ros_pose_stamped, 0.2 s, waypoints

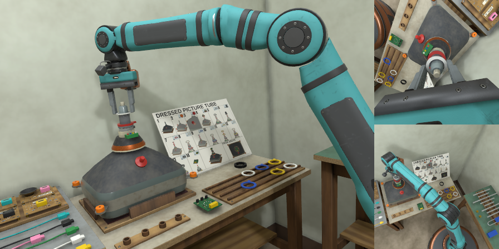R 720 459 317, 0 -1 -100, 55 83 0, 50. Camera -206 680 433, 88 -43 -20, -45 -89 -10
pose: {position: {x: 0.7197, y: 0.4593, z: 0.3168}, orientation: {x: 0.289, y: 0.957, z: -0.003, w: 0.004}}
gripper: {position: 0.0499}

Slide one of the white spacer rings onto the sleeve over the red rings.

pose: {position: {x: 0.7205, y: 0.4590, z: 0.3102}, orientation: {x: 0.290, y: 0.957, z: -0.003, w: 0.004}}
gripper: {position: 0.0418}
